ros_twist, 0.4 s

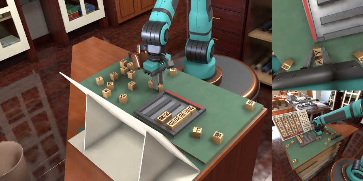R 514 278 749, 0 0 -100, 97 23 0, 25. Camera 1037 1113 1430, -36 -73 -58, -86 51 -9

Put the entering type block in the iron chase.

twist: {linear: {x: 0.002, y: 0.010, z: 0.093}, angular: {x: 0.00, y: 0.00, z: 0.00}}
gripper: {position: 0.000}
